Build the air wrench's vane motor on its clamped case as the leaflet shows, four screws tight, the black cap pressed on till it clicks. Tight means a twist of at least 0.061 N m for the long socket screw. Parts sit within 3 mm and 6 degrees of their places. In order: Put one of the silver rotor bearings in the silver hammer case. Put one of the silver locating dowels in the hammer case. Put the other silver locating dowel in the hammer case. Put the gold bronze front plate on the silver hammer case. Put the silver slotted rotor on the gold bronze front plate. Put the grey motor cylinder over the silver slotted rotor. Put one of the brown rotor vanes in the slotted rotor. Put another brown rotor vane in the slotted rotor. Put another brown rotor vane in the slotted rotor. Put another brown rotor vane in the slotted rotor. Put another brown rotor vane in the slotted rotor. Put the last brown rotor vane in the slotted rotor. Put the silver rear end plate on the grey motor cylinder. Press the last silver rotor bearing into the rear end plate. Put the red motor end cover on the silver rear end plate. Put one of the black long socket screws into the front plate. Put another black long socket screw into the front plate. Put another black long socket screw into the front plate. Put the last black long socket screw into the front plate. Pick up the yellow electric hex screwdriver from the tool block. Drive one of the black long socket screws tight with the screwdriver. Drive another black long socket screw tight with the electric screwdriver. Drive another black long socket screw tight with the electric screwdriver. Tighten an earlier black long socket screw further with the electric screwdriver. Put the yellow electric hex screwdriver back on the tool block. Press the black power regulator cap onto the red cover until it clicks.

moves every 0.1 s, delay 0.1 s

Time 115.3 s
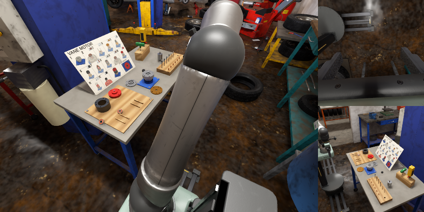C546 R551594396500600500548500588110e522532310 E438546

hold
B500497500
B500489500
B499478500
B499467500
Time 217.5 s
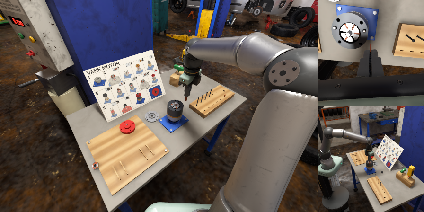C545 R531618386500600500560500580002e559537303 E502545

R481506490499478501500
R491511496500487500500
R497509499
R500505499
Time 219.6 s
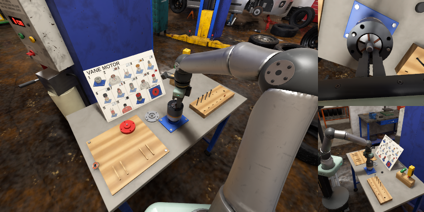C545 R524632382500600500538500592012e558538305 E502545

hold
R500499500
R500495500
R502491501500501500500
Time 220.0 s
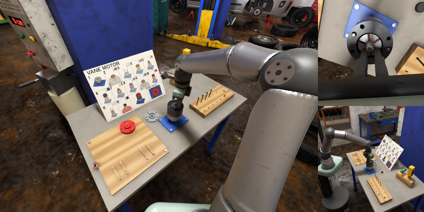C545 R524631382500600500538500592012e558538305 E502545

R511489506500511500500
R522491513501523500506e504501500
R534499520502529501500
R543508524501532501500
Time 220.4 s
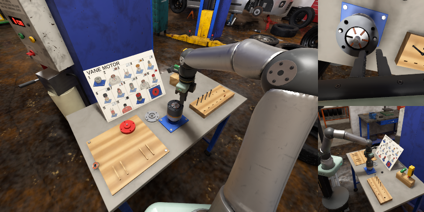C545 R534628387500600502564499577018e560538305 E502545

R546511526501532500500
R546511526502532500500
R547511526502532500500
R547511527502532500500
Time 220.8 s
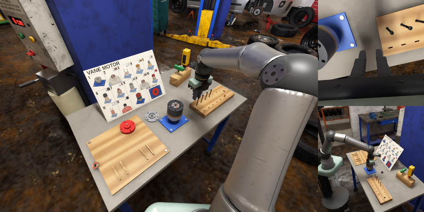C545 R555633399500600504593498537018e564544312 E502545

R545511527502532499500
R546511526502532499500
R547511526502532500500
R547511526502532500500e513528521
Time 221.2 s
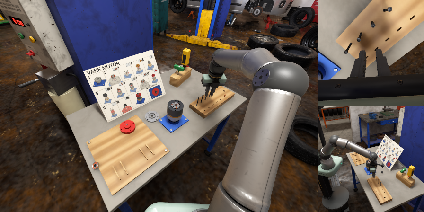C545 R575637410503600505599498487018e568554321 E502545

R546511526502531500500
R546512526502532500500
R545512526502532500500
R543512524502530500500
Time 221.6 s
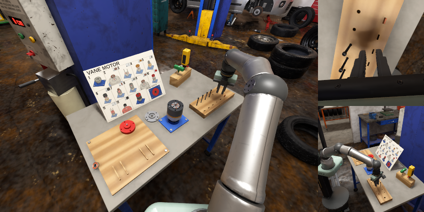C545 R596642422505600505581499441018e573570332 E502545

R529516516501524499500
R514518508501516499500
R505511503501508499500
hold
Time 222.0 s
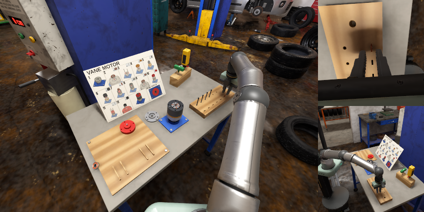C545 R605649426507600505563500422018e574582337 E502545

hold
R500506500500500500500
R501511500
R501511501
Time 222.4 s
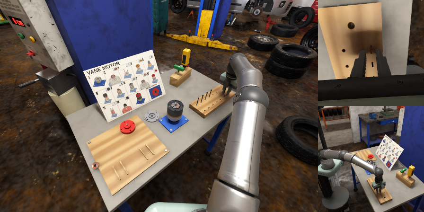C545 R605651426507600505562499422018e574583337 E502545

R501508500501500500500
R500505500
hold
hold
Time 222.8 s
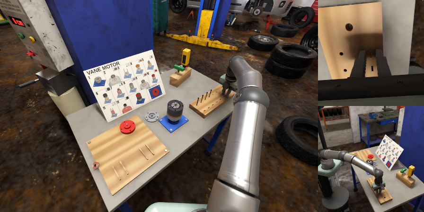C545 R605654426507600506562500422018e574583337 E502545

R500500500500500500482
hold
hold
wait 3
R500493500
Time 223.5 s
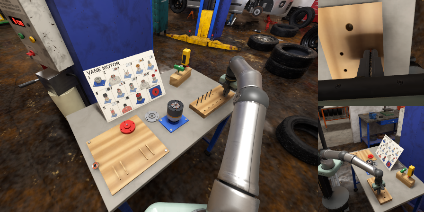C545 R605654426507600506562500422002e574583337 E502545

R500485500
R500479500
R498477499
R486475493
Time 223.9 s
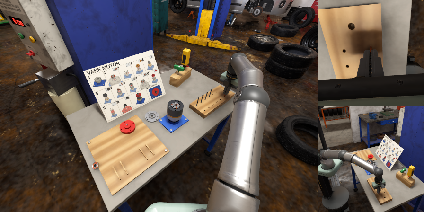C545 R605647426507600506562500422002e573581337 E502545

R472474486
R460476479
R454481475
R452484474e483459474
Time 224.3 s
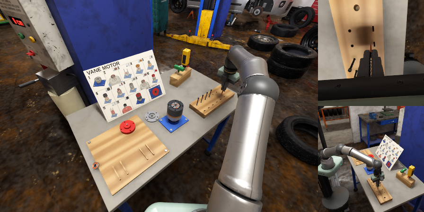C545 R591636419507600506562500422002e566560327 E502545

R451484474499501501500
R451484475
R451483475
R451483474
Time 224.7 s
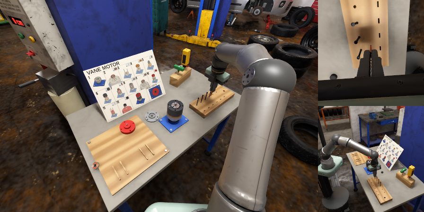C545 R572630410507600506562500421002e560549319 E502545

R451484474
R451484475
R452484475
R452484475
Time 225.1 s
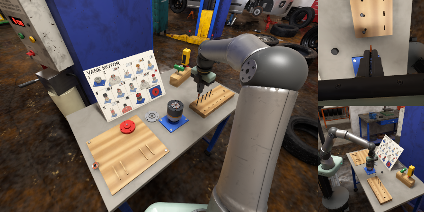C545 R550623398507600506562500421002e550538308 E502545

R452484475
R451484475
R453487475e488490482
R463502481500500500500
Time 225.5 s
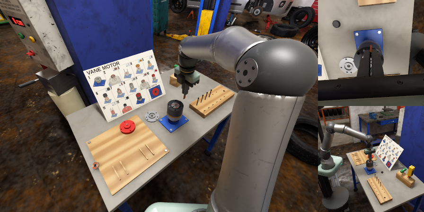C545 R528615387507600506562500421002e541531298 E502545

R476517488
R488518494
R497511498500500500500
R500505500
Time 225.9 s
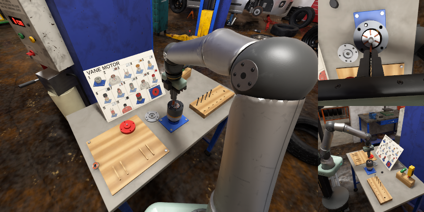C545 R516620381507600506562500421002e538530297 E502545

hold
R500500500
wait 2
R501502500
R501505499500499500500
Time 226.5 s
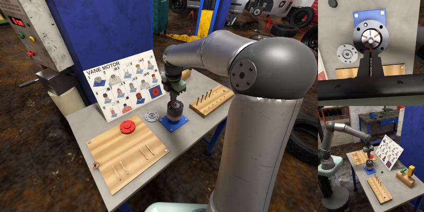C545 R516621381507600506562500421002e538530297 E502545

R501507499
R500508500
R500514500
R500519500
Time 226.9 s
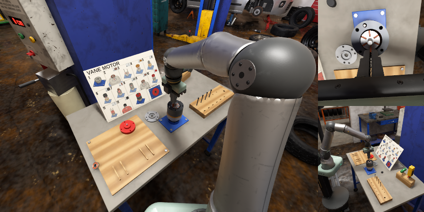C545 R517625380507600506562500422002e539531298 E502545

R501518500
R501513500
R500506500
hold
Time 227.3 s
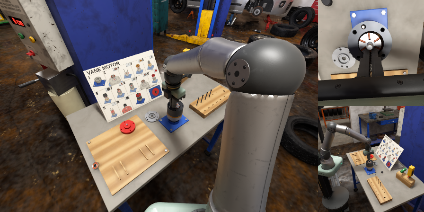C545 R517631380507600506562500422002e539532301 E502545

hold
R500500500500500500510
hold
hold
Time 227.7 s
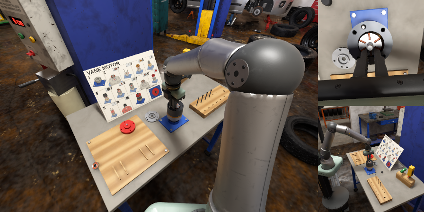C545 R517631380507600506562500422012e539532301 E502545

hold
R500499500
R500494500
R501489500500499500540
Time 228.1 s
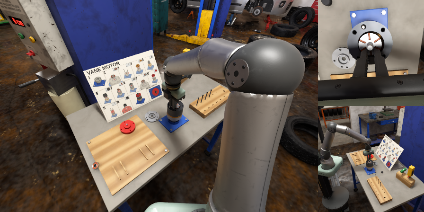C545 R517631380507600506562500422012e539532301 E502545

R502487502499493501540
R503488504498487502540
R504489504497485502517
R504488503497484502500
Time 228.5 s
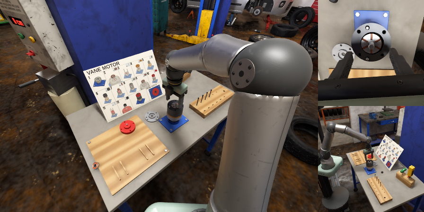C545 R518625382504600504574500433070e540532300 E502545

R504488503497483502500
R504488504497484502500
R503491503498488502500
R502494502499492501500
